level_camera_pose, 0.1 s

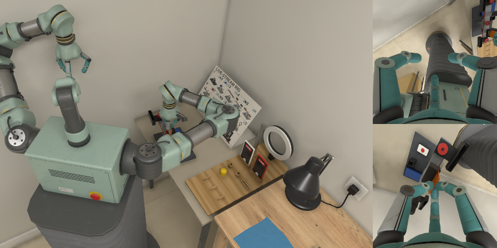R -21 1080 985, 1 100 4, -92 3 -38, 1, tips 0 -11 147, 7 3 145, -6 3 146. L -408 769 965, 0 100 -1, 83 1 56, 59, tips 0 38 139, 32 -19 139, -32 -19 139. Base. Camera 1340, 4 73 68, 100 -6 0
R495770496501600504408503462001t500500500i500500500m500500500 L398692491500600499583501556059t500500500i500500500m500500500 B500500500

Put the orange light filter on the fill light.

R494771498502600499407501462000t499510495i496493496m506491494
